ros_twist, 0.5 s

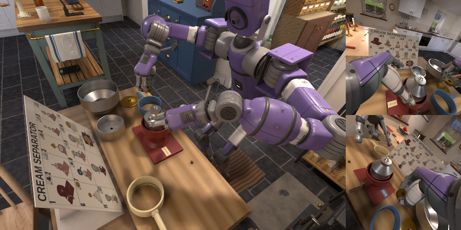R 509 -107 203, 0 0 -100, 90 43 0, 24, tips 16 27 124, 24 65 126, 7 66 125, -10 44 55. L 541 102 223, -2 -74 -68, -100 5 -2, 96, tips 15 12 123, 23 -101 126, 6 -106 126, -10 -40 66. Base. Camera 788 495 667, -41 -60 -69, -84 54 4

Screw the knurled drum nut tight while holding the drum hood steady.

right_twist: {linear: {x: 0.050, y: 0.202, z: 0.097}, angular: {x: 0.00, y: -0.01, z: 0.40}}
right_gripper: {position: 0.009}
right_thumb: {thumb_x: 0.000, thumb_y: 0.000, thumb_z: 0.000}
right_index: {index_x: 0.000, index_y: 0.000, index_z: 0.000}
right_middle: {middle_x: 0.000, middle_y: 0.000, middle_z: 0.000}
right_ring: {ring_x: 0.000, ring_y: 0.000, ring_z: 0.000}
left_twist: {linear: {x: 0.000, y: 0.011, z: 0.001}, angular: {x: -0.11, y: 0.03, z: 0.06}}
left_gripper: {position: 0.096}
left_thumb: {thumb_x: 0.000, thumb_y: 0.000, thumb_z: 0.000}
left_index: {index_x: 0.000, index_y: 0.000, index_z: 0.000}
left_middle: {middle_x: 0.000, middle_y: 0.000, middle_z: 0.000}
left_ring: {ring_x: 0.000, ring_y: 0.000, ring_z: 0.000}
cmd_vel: {linear: {x: 0.000, y: 0.000}, angular: {z: 0.000}}
